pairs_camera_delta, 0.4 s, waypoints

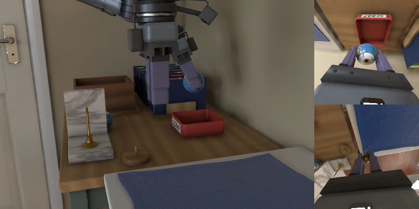R 1 -17 551, 3 96 26, 23 25 -94, 21. L 101 -60 862, 43 89 15, 0 -16 99, 56. Base. Camera 312, -2 -96 -27

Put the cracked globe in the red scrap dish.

R: position x=+0 y=+0 z=+0 rotation rx=+0.0 ry=+0.0 rz=+0.1 grip=-21 | L: position x=+11 y=+41 z=+18 rotation rx=+0.1 ry=+0.1 rz=-0.1 grip=-10 | base forward=+0 left=+0 turn_left=+0.0
